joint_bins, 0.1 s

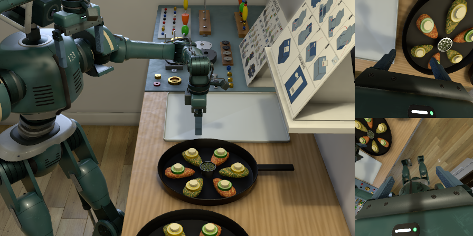R joints 158 15 -117 76 -27 105 -126, 346 -67 475, 0 0 -100, 0 -100 0, 110. L joints 68 59 -57 107 83 -106 83, 440 298 128, 1 0 -100, 63 -77 1, 90. Torso joints 392. Base. Camera 1304 -783 1014, -56 63 -53, 75 66 -1

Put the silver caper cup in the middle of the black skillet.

128 128 128 128 128 128 128 255 127 141 134 138 137 126 127 208 128 128 128 128
